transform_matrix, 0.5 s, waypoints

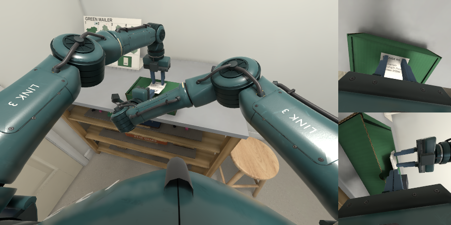R 533 102 99, 94 -22 -25, 25 -6 97, 0. L 634 85 90, 1 0 -100, -22 -98 0, 36. Base. Head 3 47. Camera 107 4 436, 68 4 -73, 5 -100 0
right matrix: 0.228 0.245 0.942 0.533 0.974 -0.059 -0.220 0.102 0.002 0.968 -0.252 0.099; gripper: 0.000
left matrix: 0.976 -0.216 0.007 0.634 -0.216 -0.976 0.002 0.085 0.006 -0.004 -1.000 0.090; gripper: 0.036
base: 0.000 0.000 0.000
head: 0.052 0.821

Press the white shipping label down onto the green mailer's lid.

right matrix: 0.236 0.245 0.940 0.532 0.972 -0.061 -0.228 0.103 0.002 0.968 -0.252 0.103; gripper: 0.013
left matrix: 0.976 -0.217 0.002 0.634 -0.217 -0.976 0.009 0.085 0.000 -0.009 -1.000 0.082
